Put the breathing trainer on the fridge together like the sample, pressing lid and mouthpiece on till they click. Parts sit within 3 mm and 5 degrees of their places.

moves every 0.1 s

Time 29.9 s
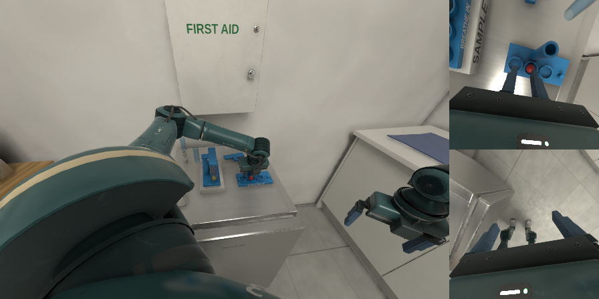C535 R597603298505600507584500446110e602571223 L524623373494593536598499520028e456548351 E551536

L454491470494490498522
L452494469494491499500
L451495470494491499500
L449497472494491499500
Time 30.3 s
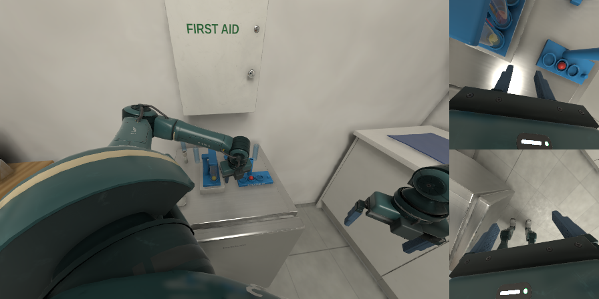C535 R597603298505600507584500446110e602571223 L504619360492596528594498533049e436546346 E551536

L448499475495492499500
L447502480496494500500
L446505486497495500500
L445508495498496500500
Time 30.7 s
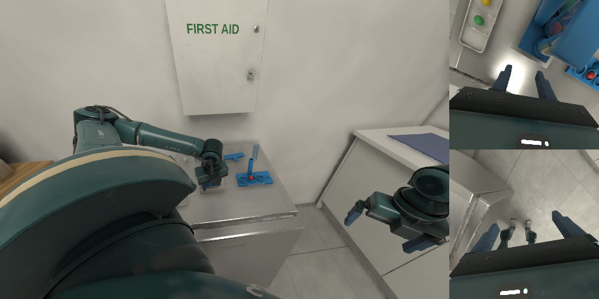C535 R597603298505600507584500446110e602571223 L479620351491597521591499543050e411541329 E551536

L444509503e460492458
L445510509498498500500
L447510512498497500500
L454509512
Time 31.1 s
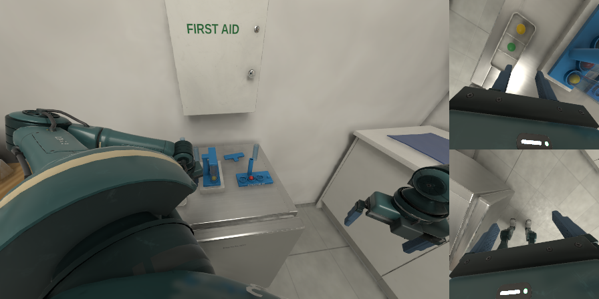C535 R597603298505600507584500446110e602571223 L459624354491598519589500545050e402538316 E551536

L464507510499498500500
L479503506e494500488
hold
hold
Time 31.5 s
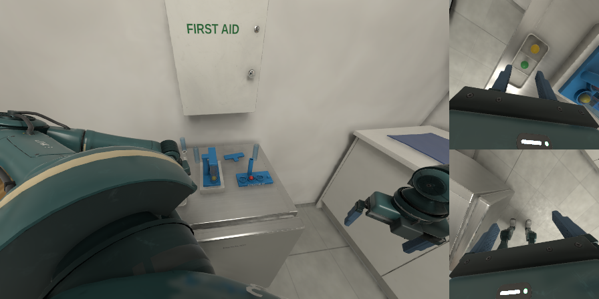C535 R597603298505600507584500446110e602571223 L449625356491598518588500547050e398537310 E551536

hold
hold
L499510502500500500482
L499518504
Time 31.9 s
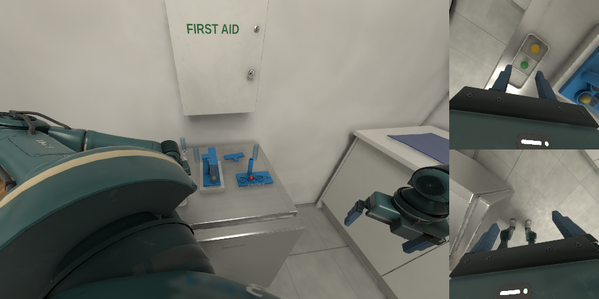C535 R597603298505600507584500446110e602571223 L449627357491598518588500547049e399537311 E551536

L499521505
L498520504
L498517502
L499512502
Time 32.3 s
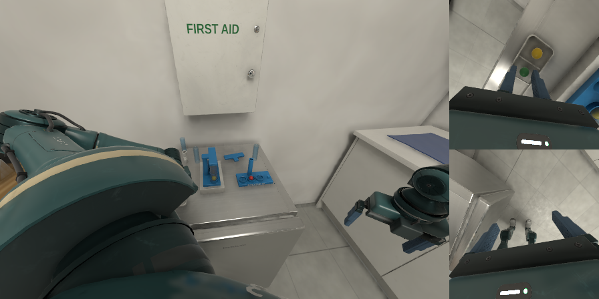C535 R597603298505600507584500446110e602571223 L448635358491598518588500547032e402538316 E551536

L499506501
L500502500
hold
L500501500500500500485
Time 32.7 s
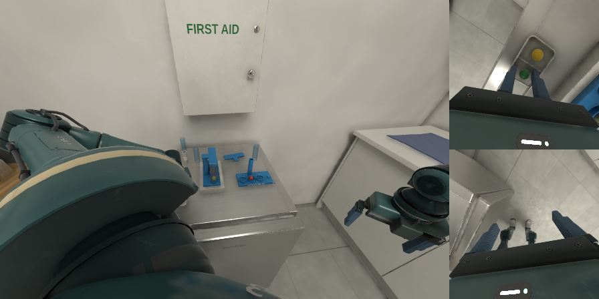C535 R597603298505600507584500446110e602571223 L448637359490598518588500547032e402538317 E551536

hold
hold
hold
hold
hold
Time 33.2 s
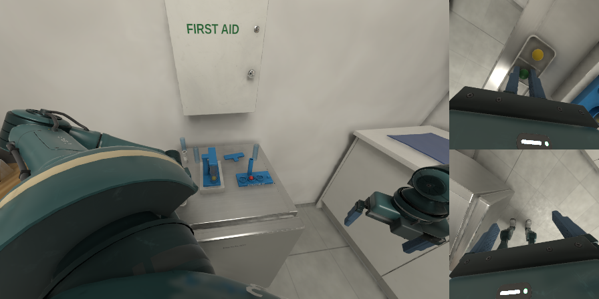C535 R597603298505600507584500446110e602571223 L448637359490598518588500547020e402538317 E551536

L501492498
L503482496
L510474493500496500500e494501490
L519471491499491499500
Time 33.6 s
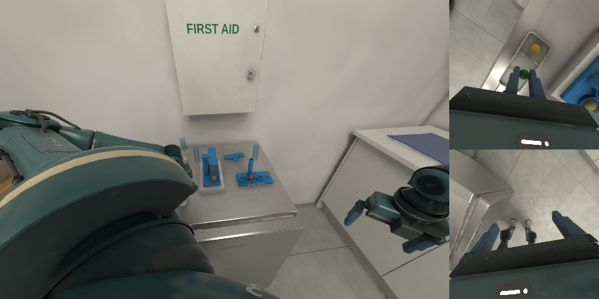C535 R597603298505600507584500446110e602571223 L451629356490598518586500550020e400537314 E551536

L532472488499487499500
L542475485499484499500
L548479484499483499500
L550482486498482499500
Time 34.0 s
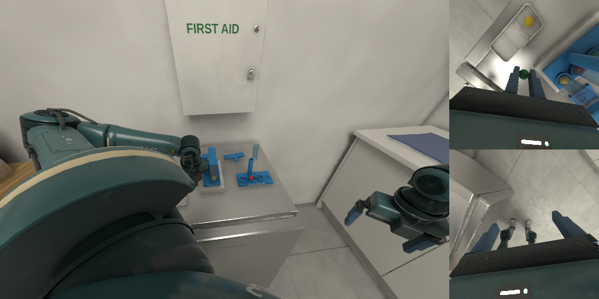C535 R597603298505600507584500446110e602571223 L468618350488598514573499569020e405540321 E551536

L552486491498480499500
L553491497498478499500
L553496502499475499500
L554499507500474499500e554504536
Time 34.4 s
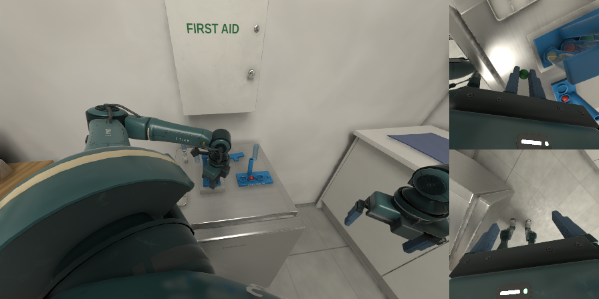C535 R597603298505600507584500446110e602571223 L491615350485599507545500589020e423544339 E551536

L553502511500473500500e555502530
L552505515499472500500e555502524
L550508518499473501500e553505518
L548509521500474501500e553506513
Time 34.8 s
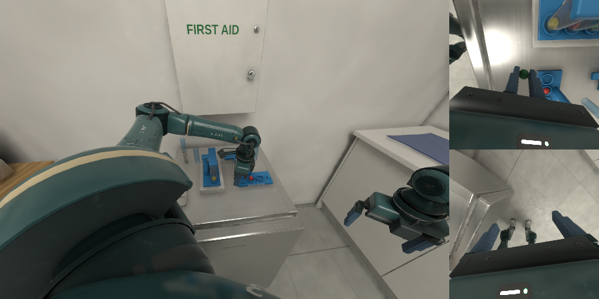C535 R597603298505600507584500446110e602572223 L513618357482598499507502600020e447546350 E551536

L547510524501476501500e553505509
L546510528501479501500
L543510532501482501500
L539510533501485501500
